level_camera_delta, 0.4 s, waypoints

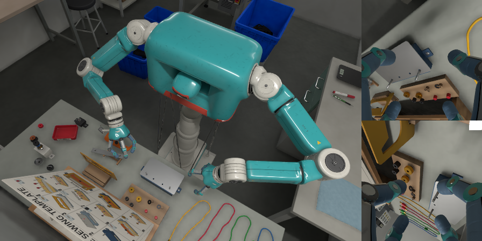R -174 874 397, 22 76 -60, 91 6 41, 50, tips 0 -32 123, 32 0 123, 0 31 123, -32 0 123. L 141 854 280, -38 91 14, 86 41 -31, 79, tips 0 46 124, 46 0 123, 0 -46 123, -46 0 123. Base. Camera 1855, 6 83 55, 100 -8 0

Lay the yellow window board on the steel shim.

R409474483539504483501t500500500i500500500m500500500r500500500 L500500500500500500501t500500500i500500500m500500500r500500500 B500500500
